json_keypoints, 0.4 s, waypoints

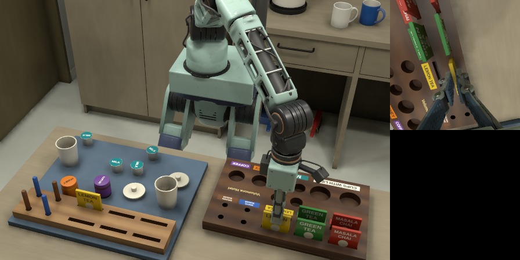R 538 318 82, 0 1 -100, 100 0 0, 6. Base. Camera 1372 365 965, -76 -23 -61, -29 96 0
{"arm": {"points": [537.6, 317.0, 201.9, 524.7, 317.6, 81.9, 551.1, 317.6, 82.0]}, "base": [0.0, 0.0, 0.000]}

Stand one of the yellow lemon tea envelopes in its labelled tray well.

{"arm": {"points": [537.6, 316.9, 200.9, 516.6, 317.6, 80.8, 559.2, 317.5, 80.9]}}
